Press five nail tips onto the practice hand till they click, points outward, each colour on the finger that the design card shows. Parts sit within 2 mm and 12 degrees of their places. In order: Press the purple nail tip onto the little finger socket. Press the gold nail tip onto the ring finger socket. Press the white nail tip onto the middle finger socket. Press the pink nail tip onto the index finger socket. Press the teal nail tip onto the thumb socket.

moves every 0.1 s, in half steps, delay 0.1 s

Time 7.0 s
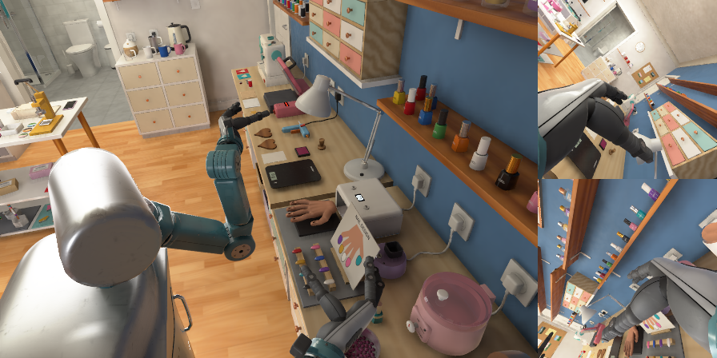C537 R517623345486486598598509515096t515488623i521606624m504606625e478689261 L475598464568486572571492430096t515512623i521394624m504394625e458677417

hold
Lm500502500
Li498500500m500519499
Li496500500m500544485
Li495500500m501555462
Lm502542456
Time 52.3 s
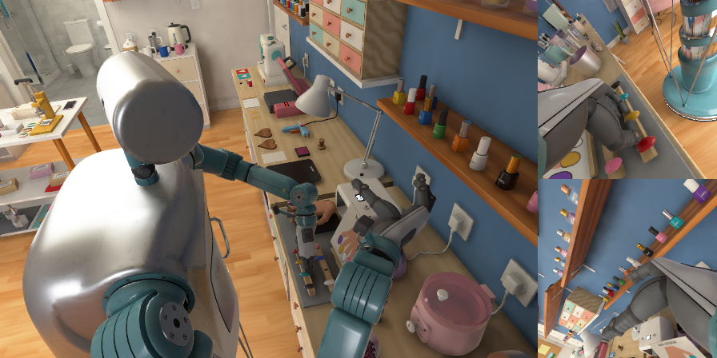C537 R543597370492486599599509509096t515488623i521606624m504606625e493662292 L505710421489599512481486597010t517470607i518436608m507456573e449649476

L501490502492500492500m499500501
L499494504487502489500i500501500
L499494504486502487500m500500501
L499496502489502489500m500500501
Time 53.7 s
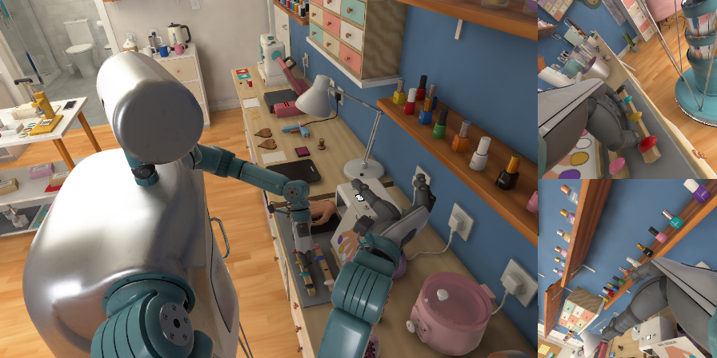C537 R543597370492486599599509509096t515488623i521606624m504606625e493662292 L505709421500600500482500598010t517471607i518436608m506456574e442648479

L498508501
L498508501
Lt500499499
hold
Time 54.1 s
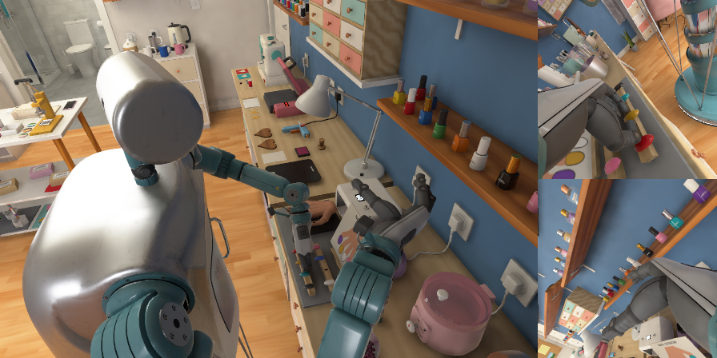C537 R543597370492486599599509509096t515488623i521606624m504606625e493662292 L505711422500600500482500598010t517471607i518436608m506456574e442649479

hold
Lt501495500i501505500
L498504501t500496500
Lt500496500i500505500
Lt500498500i500505500
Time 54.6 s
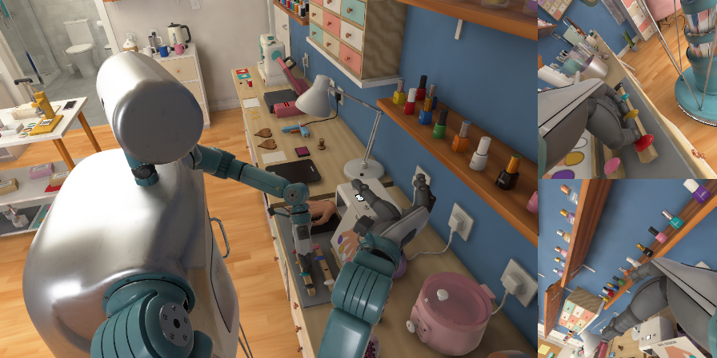C537 R543597370492486599599509509096t515488623i521606624m504606625e493662292 L505711421500600500482500598003t518467606i518440608m506456574e442649478

Lt500503500i500505500
Lt500501499i500501499
Lt500498498i500502498m500500498
Lm500500497
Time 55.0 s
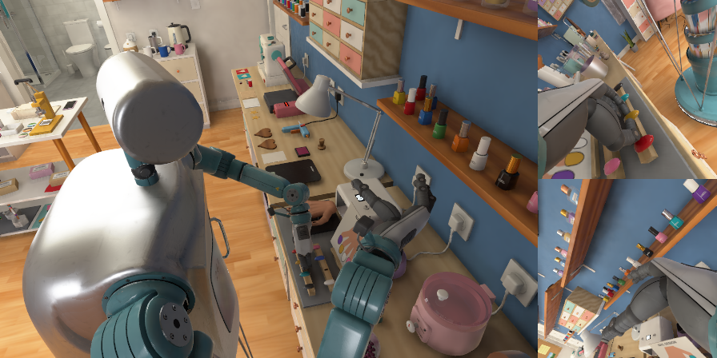C537 R544597370492486599599509509096t515488623i521606624m504606625e493662292 L505711421500600500482500598004t517468606i518442607m506456574e442649479

L500500500i500503499m500500497
L502496499m500500497
L502492499m500500497
L500486500m500500497
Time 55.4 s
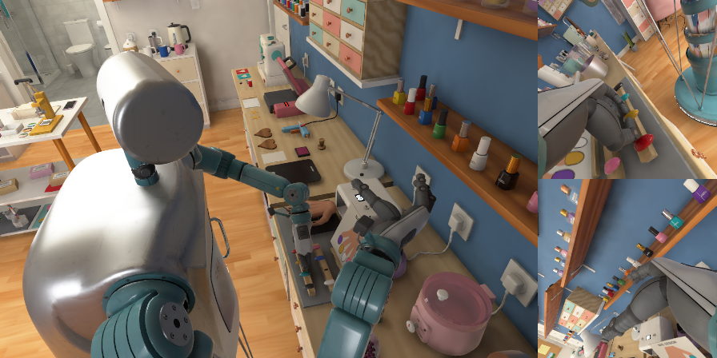C537 R544597370492486599599509509096t515488623i521606624m504606625e493662292 L505711422500600500482500598003t518467606i518441608m506456570e442649479

L500484500
L500484500i501504498m500500497
L500488500
hold
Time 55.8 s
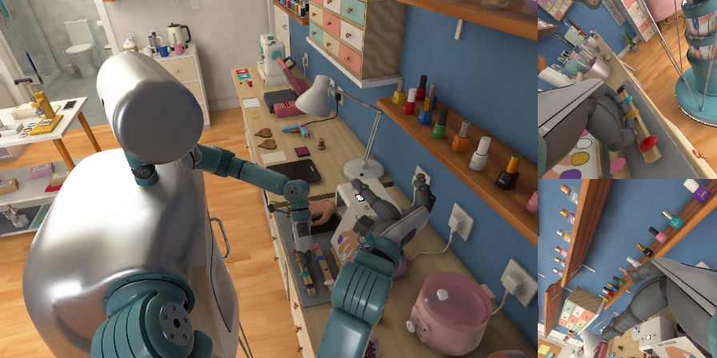C537 R544597370492486599599509509096t515488623i521606624m504606625e493662292 L505708421500600500482500598003t518467606i518441608m506456566e442648480

Lt500498499m500499498
hold
hold
L498482509500500494500
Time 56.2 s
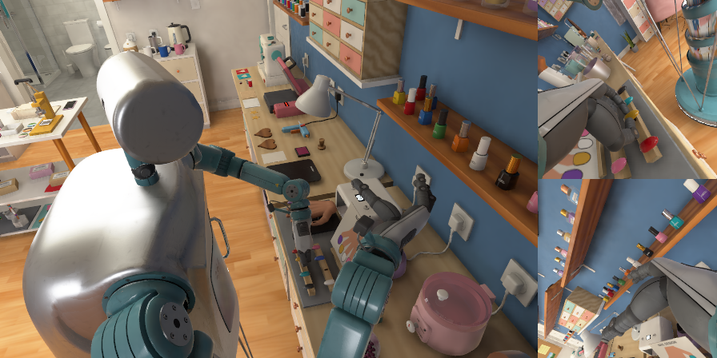C537 R543597370492486599599509509096t515488623i521606624m504606625e493662292 L505708422500600500482500598003t518467606i519442608m506455564e442648480

L493464520501500487500
L486454535503500479500
L482454548505500472500
L478458566508500467500
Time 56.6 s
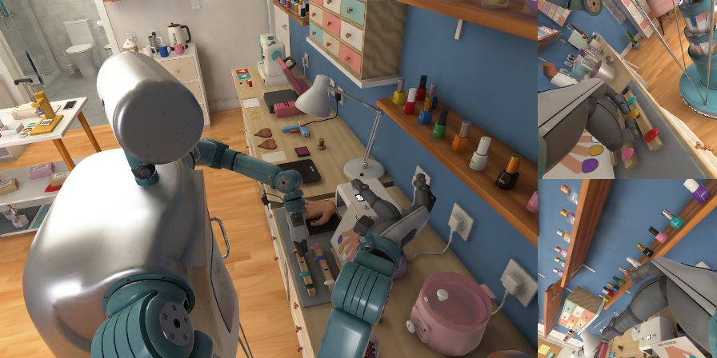C537 R544597370492486599599509509096t515488623i521606624m504606625e493662292 L503699428515599502482501598003t518467606i519442608m506455564e434640487

L477466578508500467500
L478474589505500474500
L483482598502500485500
L488490603502500499500
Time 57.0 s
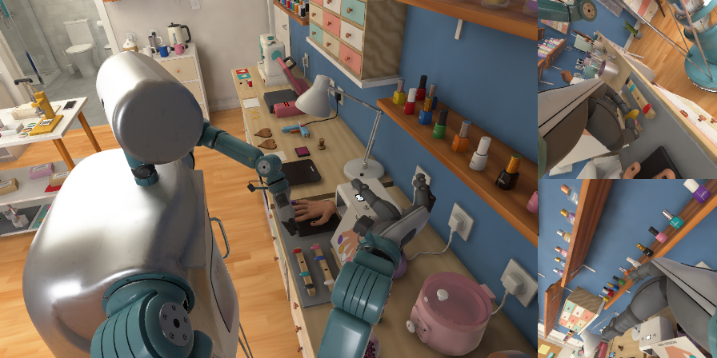C537 R543597370492486599599509509096t515488623i521606624m504606625e493662292 L500693444532595506482500598003t518467606i519442608m506455564e424625494

L495498605499500513500
L501504597495500522500
L505508588494500531500
L507514573494500533500
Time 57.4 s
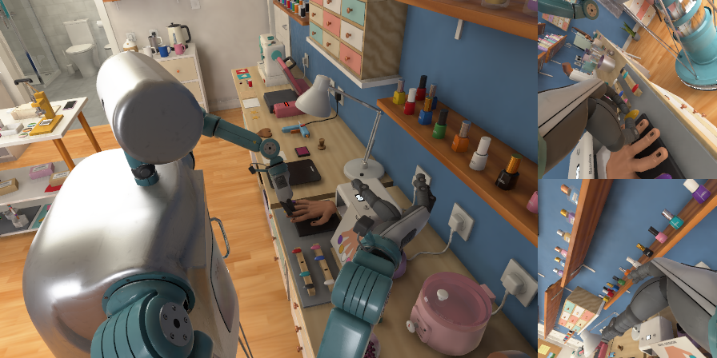C537 R543597370492486599599509509096t515488623i521606624m504606625e493662292 L498693465522597504482500598003t518467606i519442608m506455564e422616496

L505518559496500532500
L503518543497500526500
L503514528498500517500
L502510514501500510500
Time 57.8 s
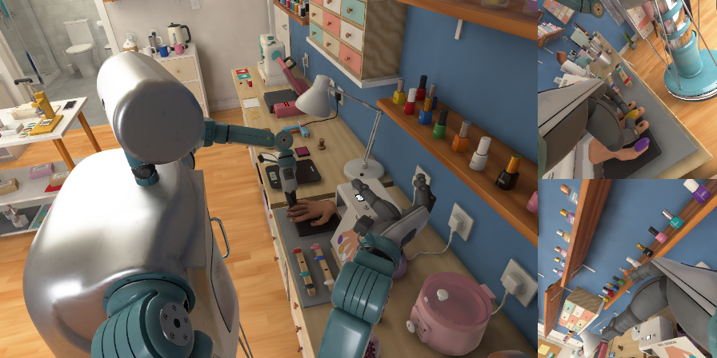C537 R544597370492486599599509509096t515488623i521606624m504606625e493662292 L499697477502600500482500598003t518467606i519442607m506455564e431628493

hold
hold
hold
L498512501
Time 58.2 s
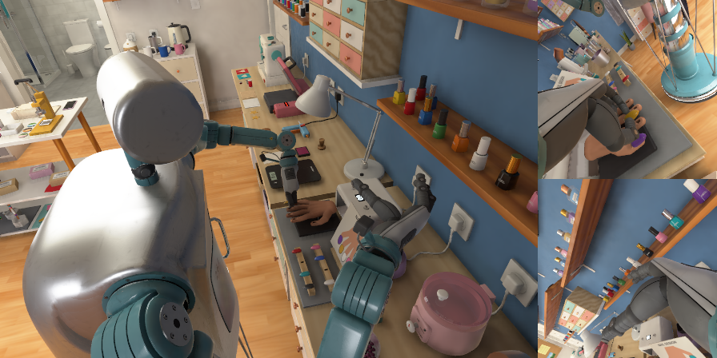C537 R543597370492486599599509509096t515488623i521606624m504606625e493662292 L499697477500600501482499598003t518467606i519442607m506455564e432628492

L496522499
L496524499
L498516499
hold
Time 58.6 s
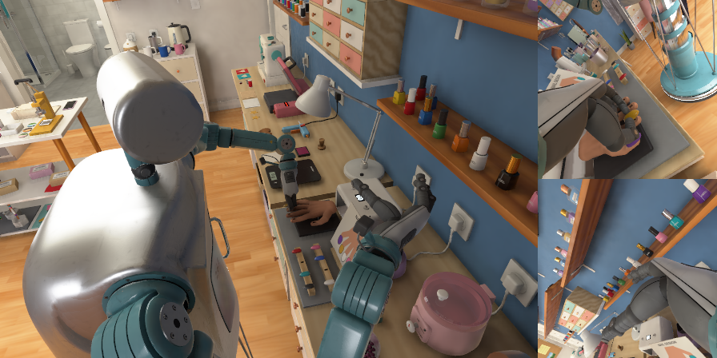C537 R543597370492486599599509509096t515488623i521606624m504606625e493662292 L498701477500600501482499598003t518467606i519442607m506455564e432630492

L500502500
hold
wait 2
L500504500
L500508500
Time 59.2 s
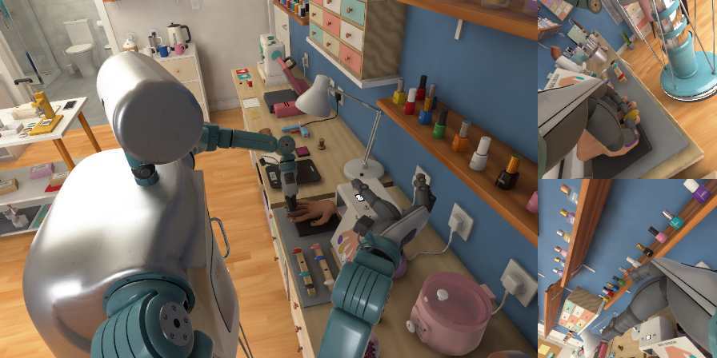C537 R543597370492486599599509509096t515488623i521606624m504606625e493662292 L498702477500600501482499598003t518467606i519442607m506455564e432630491

hold
L499502498502500499500
hold
hold
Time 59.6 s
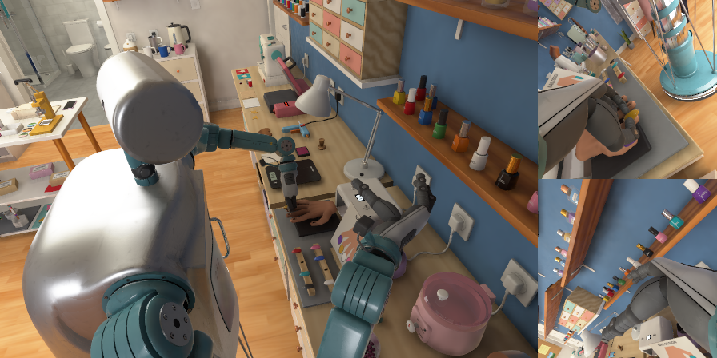C537 R543597370492486599599509509096t515488623i521606624m504606625e493662292 L498702477500600502482499598003t518467606i519442607m506455564e432630492

L500506500502500501500t500497498
L499510498504500501500t501494497i501506497
Lm500500499
hold
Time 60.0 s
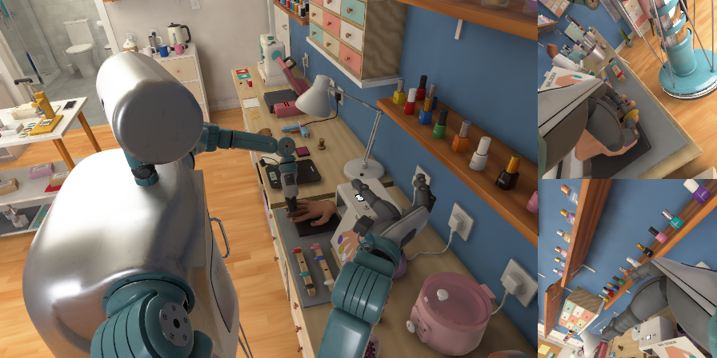C537 R543597370492486599599509509096t515488623i521606624m504606625e493662292 L498703477500600504482497598003t518467606i519442607m506455564e432630491

hold
L498510499502500501500t501491495i502509496
L498514499504500501500t501490495
Lm500500499
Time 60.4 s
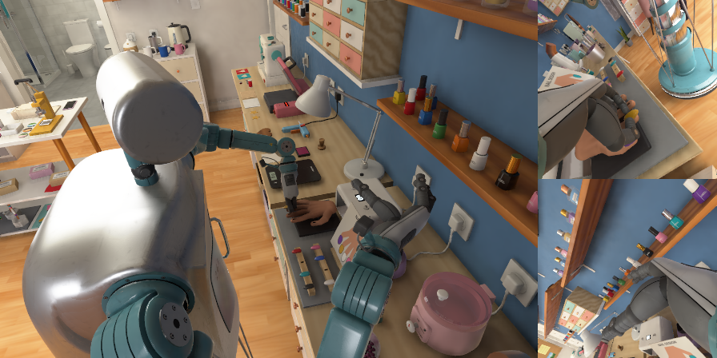C537 R543597370492486599599509509096t515488623i521606624m504606625e493662292 L498703477500600505481495598003t518467606i520442607m506455563e432630492

Li500509496
L496514499501500502500
hold
L496512499
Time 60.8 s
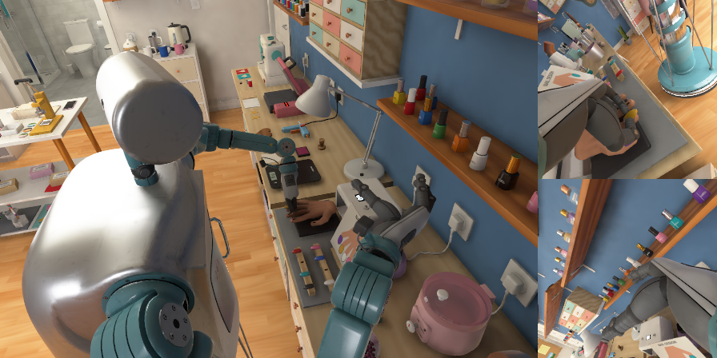C537 R543597370492486599599509509096t515488623i521606624m504606625e493662292 L498703477499600506481494598004t518467607i518442606m506455563e432630491

hold
hold
L498506499t501495497i501505498
L500502500t500499500i500501500
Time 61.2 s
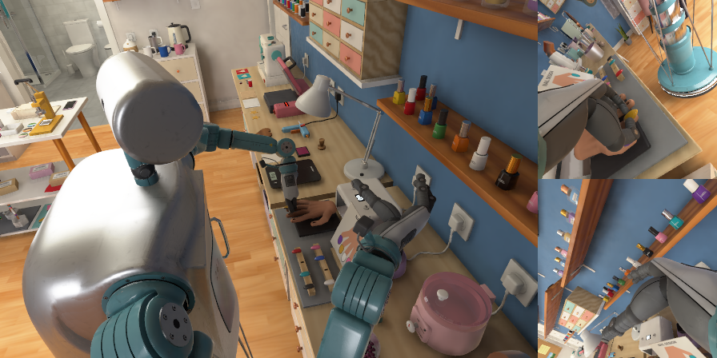C537 R543597370492486599599509509096t515488623i521606624m504606625e493662292 L498703477499600506481494598004t518467607i519442607m506455563e432630492

L500500500t500501500i500499500
L500498500t500502500i500498500
L501490496496500499500t500503500i500497500
L504482491494500500500t500503500
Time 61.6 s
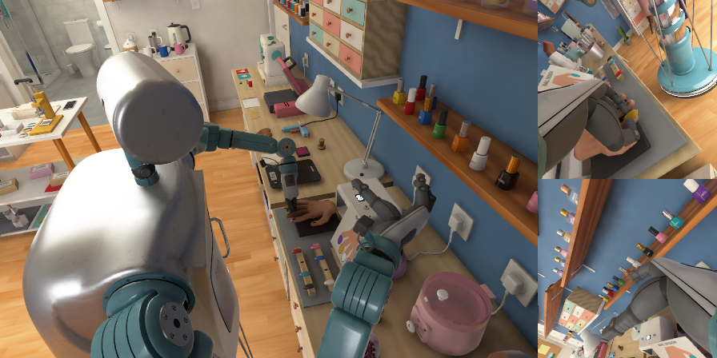C537 R543597370492486599599509509096t515488623i521606624m504606625e493662292 L498703477499600505481495598006t518468607i519441607m506455563e432630492

L507490486494500500500i499497500m500500502
L506500484496500499500m500501504
L503510489i500498501m500500506
L501516496t500499500i500499501m500500506
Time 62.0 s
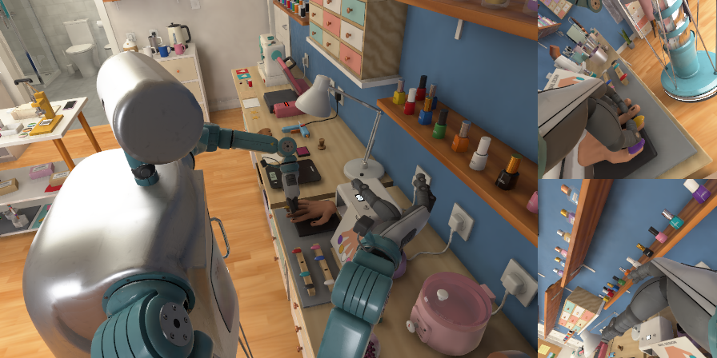C537 R544597370492486599599509509096t515488623i521606624m504606625e493662292 L499702474500600501481499598009t518471606i518437607m506456566e432631491

L498518501i500499501m500500506
L496522499
L496526499498500501500m500501503
L496530499
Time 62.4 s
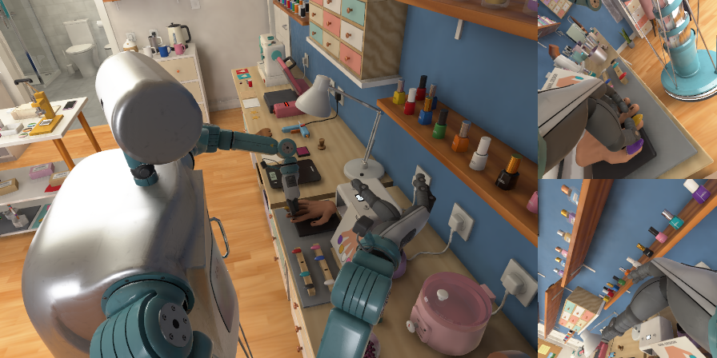C537 R543597370492486599599509509096t515488623i521606624m504606625e493662292 L499703474500600502481498598007t518468604i518436608m506456572e432631491

L498524499t500503504
Lt499504505
Lt499505507
Lt499505507
Lt499506508
hold
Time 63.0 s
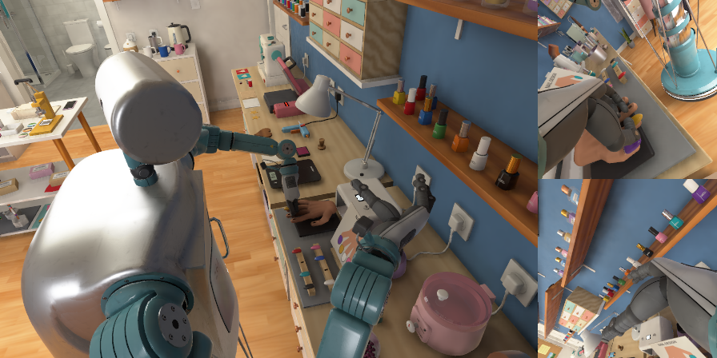C537 R543597370492486599599509509096t515488623i521606624m504606625e493662292 L499703474500600502481498598007t518468603i518436608m506457573e432632491

Lt499507508
L498520499t499507508
L498514501
L500510500t499508508
L501508502
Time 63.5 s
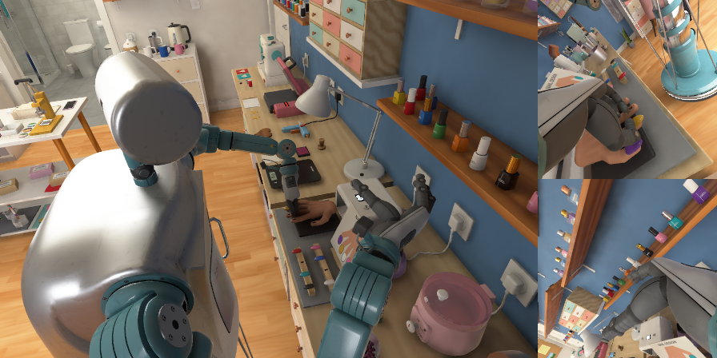C537 R543597370492486599599509509096t515488623i521606624m504606625e493662292 L499703474500600502481498598007t518469606i518436608m506457573e432631491

L499506502
L499508504
L500502500499500498500t499508505
L500488494501500496500t499508504
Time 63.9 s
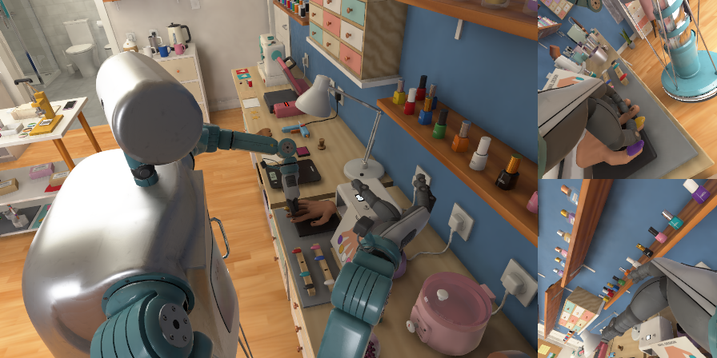C537 R543597370492486599599509509096t515488623i521606624m504606625e493662292 L499702474500600501481499598008t518470608i518436608m506457573e432631491

L505476478503500487500
L508466452502500477500t500502499
L511468425504500470500t501495496m500500501
L515476409506500467500t501494495
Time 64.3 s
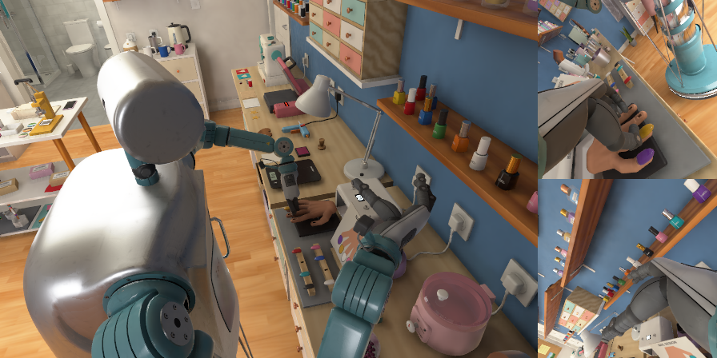C537 R543597370492486599599509509096t515488623i521606624m504606625e493662292 L501697467512599503481499598015t517476611i518436608m506457573e426625494

L521484399504502470500t500495496
L524490394502502475500
L529496393499500482500
L532502396500500492500
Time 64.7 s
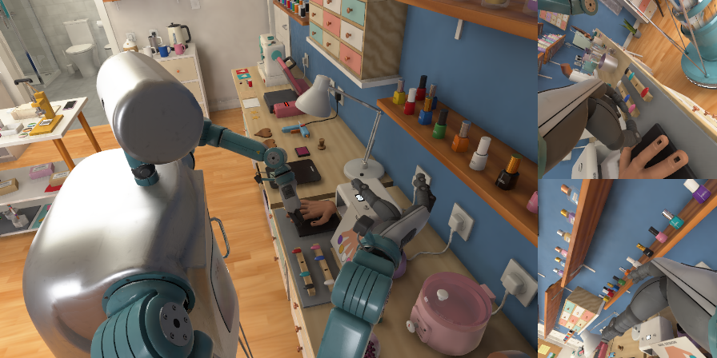C537 R543597370492486599599509509096t515488623i521606624m504606625e493662292 L506693446531595506481499598009t518470607i518436608m506457574e427629492

L537508397498502501500
L539514399498502509500
L544520401497500519500e585570440
L545526403495500526500
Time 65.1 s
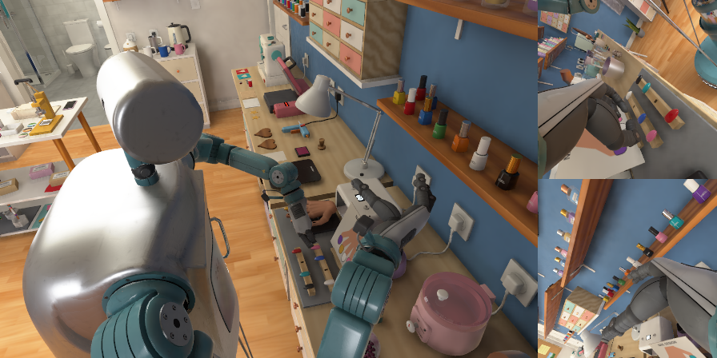C537 R543597370492486599599509509096t515488623i521606624m504606625e493662292 L513695427531595505482500598009t517470606i518436608m506457574e436641485

L544534410494500531500
L540542419494500533500
L534542435495500528500
L524536456495500520500
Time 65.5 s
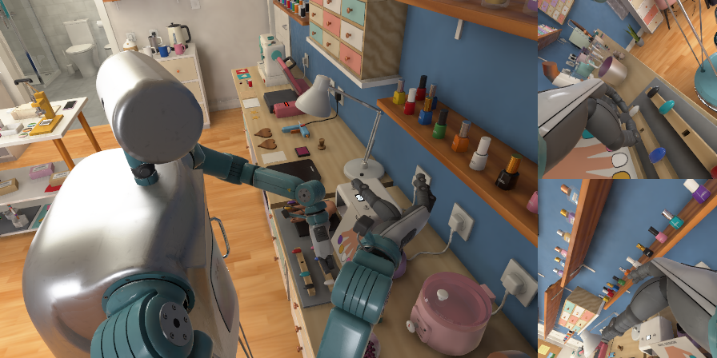C537 R544597370492486599599509509096t515488623i521606624m504606625e493662292 L522703406507600501482500598009t517470606i518436608m506457574e459654466

L512524476
L504510491499500502500
hold
hold
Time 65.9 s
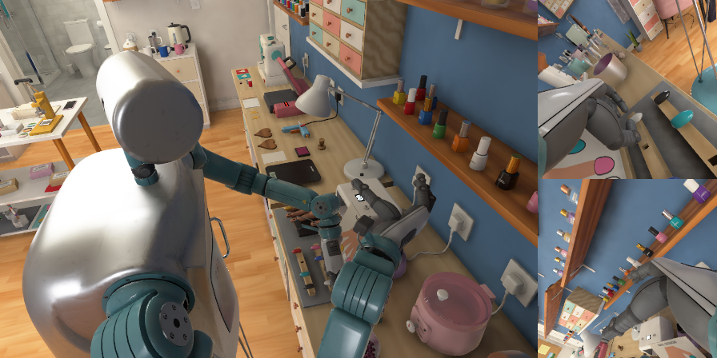C537 R543597370492486599599509509096t515488623i521606624m504606625e493662292 L524707401500600499482501598009t517470606i518436608m506457574e462655462

hold
L502512499
L502522499
L502522499
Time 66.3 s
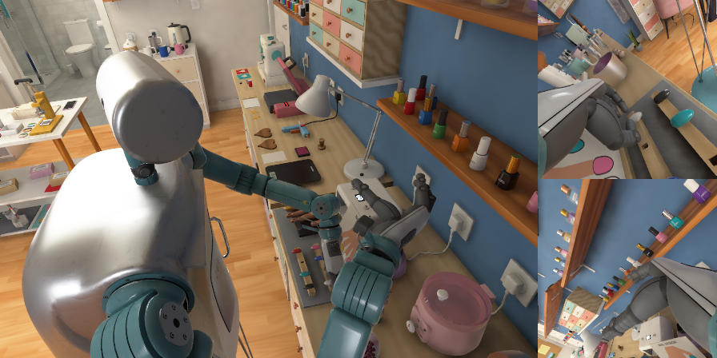C537 R543597370492486599599509509096t515488623i521606624m504606625e492662292 L525709401500600499482501598009t517470606i518436608m506457574e462655462

L500514500
L498510501
L499508502
L499508502t500501500
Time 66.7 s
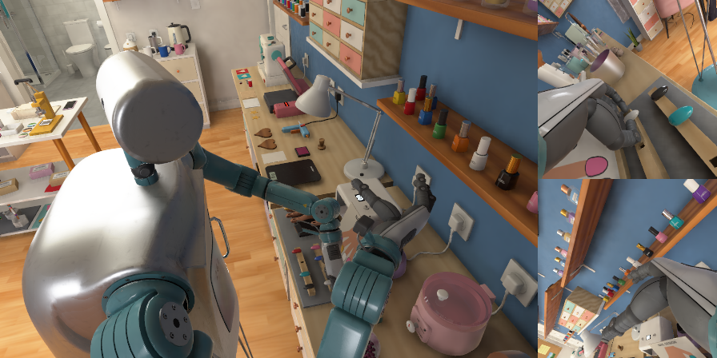C537 R543597370492486599599509509096t515488623i521606624m504606625e492662292 L525711401500600499482501598009t517470606i518436607m506457574e462656461

Lt500499499i500502499m500500499
Lt500498499i500503499m500500497
hold
L499506502t500498500m500500497
Lm500500497
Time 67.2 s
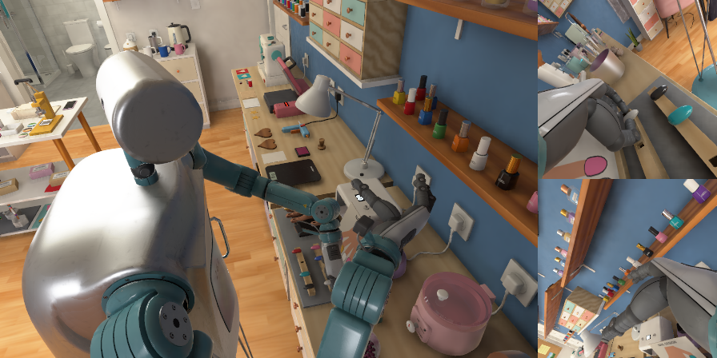C537 R543597370492486599599509509096t515488623i521606624m504606625e492662292 L525712401500600499482501598006t517469605i518438606m506457571e462656461

Lt500500501i500500501m500500497
Lt500499500i500502500m500500497
hold
Lt500498500i500503500m500499498
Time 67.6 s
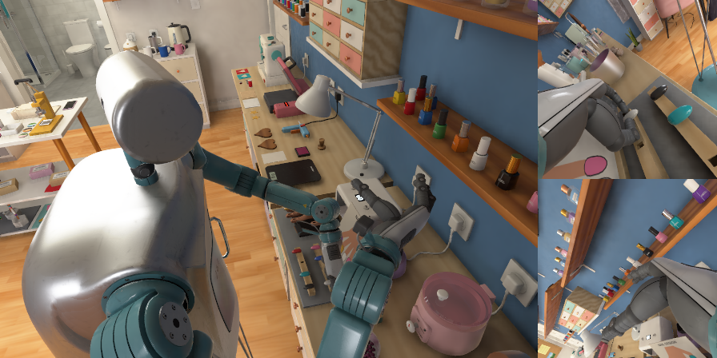C537 R543597370492486599599509509096t515488623i521606624m504606625e492662292 L525712401500600499482501598005t517468605i518440606m506457567e462656461

Lm500499498
hold
Lt500498500i500502500
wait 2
L500504500
L502500499
L502494499
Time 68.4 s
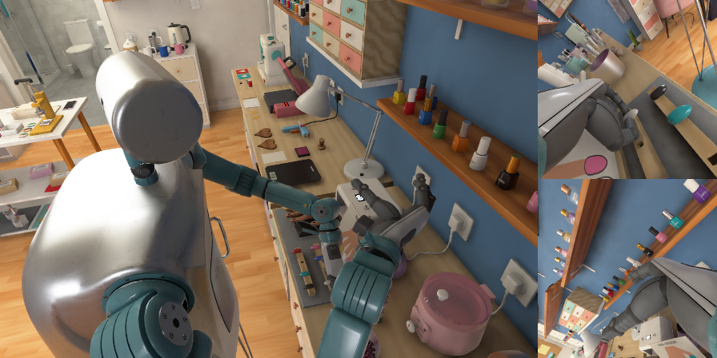C537 R543597370492486599599509509096t515488623i521606624m504606625e492662292 L525712402500600499482501598003t517466606i518441606m506456565e462656461

L501490498
L499486498t500497499i500503500m500500499
L500484500
L500486500
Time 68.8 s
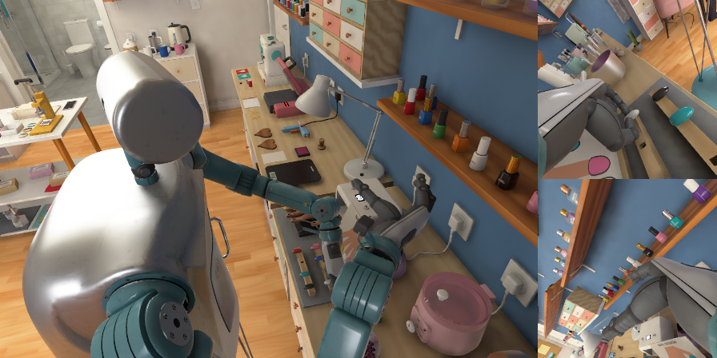C537 R543597370492486599599509509096t515488623i521606624m504606625e493662292 L525709401500600499482501598002t517466606i519442607m506456565e462655462

Lt500498499i500502499
Lt500500501i500501501m500501510
Lt500498501i500503501
Lt500497501i500503501
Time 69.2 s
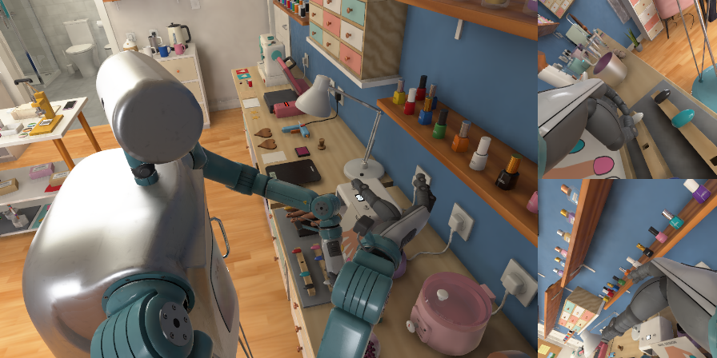C537 R543597370492486599599509509096t515488623i521606624m504606625e492662292 L525708401500600499482501598000t518463605i519444607m507457566e462655462

Lt500501501i500500501m500500502
L500498500t500508501i499490500m500499501
L500496500
L500496500
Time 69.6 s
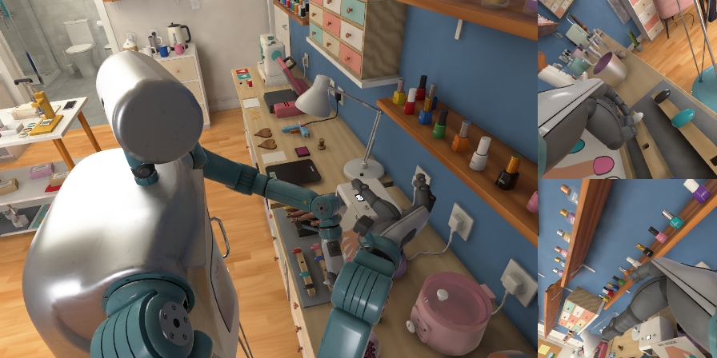C537 R543597370492486599599509509096t515488623i521606624m504606625e492662292 L525708401500600499482501598000t518464606i519444608m507457574e462655462

Lt500502500
hold
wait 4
L498510501500498500500
L498520501
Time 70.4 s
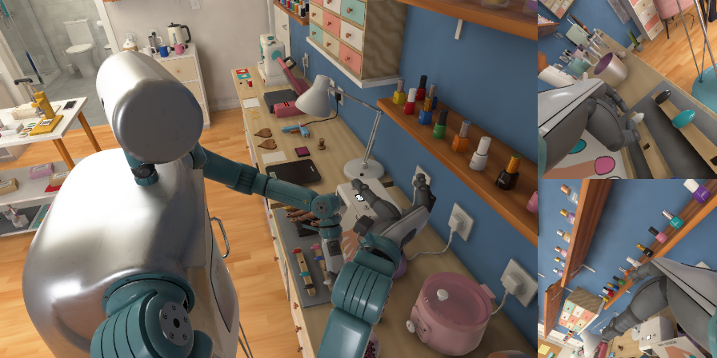C537 R543597370492486599599509509096t515488623i521606624m504606625e492662292 L525708401500600499482501598009t517470607i518436608m507456575e462655462

L498520501
L500514500
L499512502
L499510502
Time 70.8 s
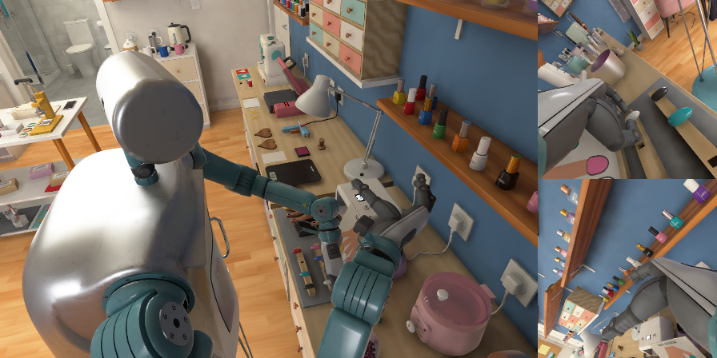C537 R543597370492486599599509509096t515488623i521606624m504606625e492662292 L524711401500600499481501598009t517470607i518436608m507456575e462656461

hold
hold
Lt500501500
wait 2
Lt500496501i500504501
hold
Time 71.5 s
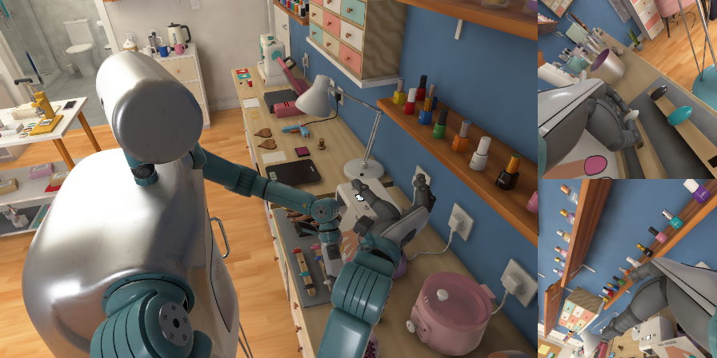C537 R543597370492486599599509509096t515488623i521606624m504606625e492662292 L525711401501600499481501598008t517470606i518437607m507456575e462656461

Li500504501
Lt500497500i500505500
Lt500503500
Lt500503500i500505500
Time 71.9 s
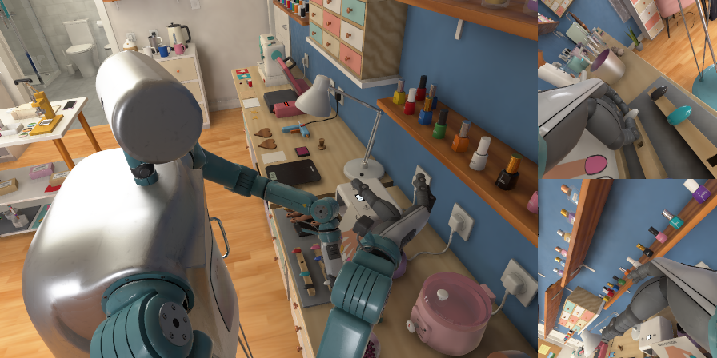C537 R543597370492486599599509509096t515488623i521606624m504606625e492662292 L524711402501600499481501598003t517467607i518441608m507456575e462656461

Lt500500499i500501499m500500499
Lt500496498i500501499m500500497
L499504504
L501500502i500502500m500500497
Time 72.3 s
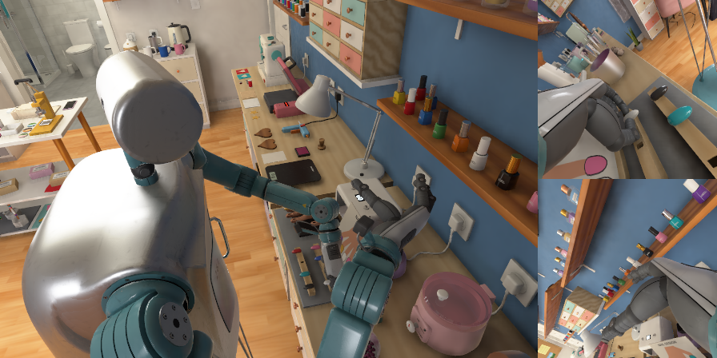C537 R543597370492486599599509509096t515488623i521606624m504606625e492662292 L525711402500600499481501598003t517467606i518442607m507456573e462656461

L500494500m500500497
L500488500t501498499m500500497
L500484500t501497499i501505498m500500497
L500484500
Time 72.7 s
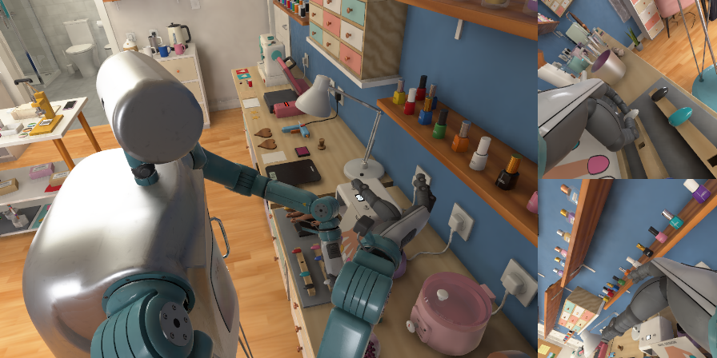C537 R544597370492486599599509509096t515488623i521606624m504606625e493662292 L524710402500600499481501598003t518466606i518441608m507456569e462656462

L500486500t500497499m500500497
hold
hold
Lm500499498
